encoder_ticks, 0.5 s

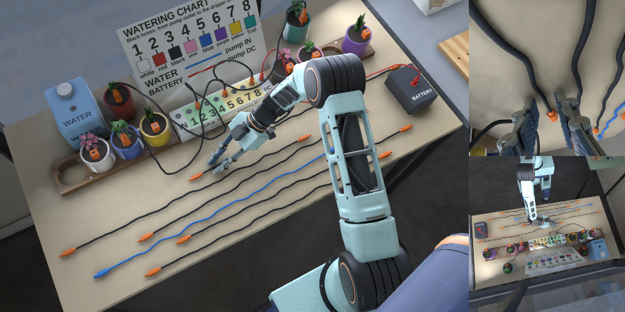R joints 16 65 6 94 52 50 -151, 508 102 24, -4 71 -71, -100 -6 0, 24. Torso joints 437. Base. Camera 47 268 1200, 36 -18 -92, -45 -89 -1
2229,2787,2118,3117,2645,2617,329,24,437,0,0,2048

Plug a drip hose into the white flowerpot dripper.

2218,2734,2129,3157,2647,2613,352,24,437,0,0,2048
